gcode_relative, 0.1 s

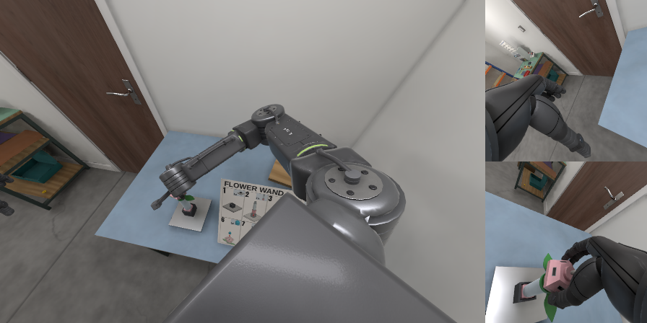R 477 -80 212, 0 -1 -100, 100 -2 0, 53, tips 11 4 104, 20 70 105, 6 70 105, -8 36 47, -18 35 42. L 575 198 425, 0 0 -100, -100 0 0, 81, tips 13 10 103, 18 -89 104, 3 -90 105, -11 -90 102, -24 -88 86. Base. Head -44 51. Camera 109 -52 741, 44 -44 -78, -70 -72 0

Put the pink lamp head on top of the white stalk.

T1 G91 G1 X0.5 Y0.4 Z3.2 A0.1 B0.0 C0.5 S60.9
T1 M100 (thumb) 0.2 -2.4 0.0
T1 M100 (index) 0.0 3.5 0.0
T1 M100 (middle) -0.2 4.6 0.0
T1 M100 (ring) 0.1 -0.2 1.3
T1 M100 (little) -0.3 0.0 1.0
T2 G91 G1 X-0.1 Y-0.4 Z0.1
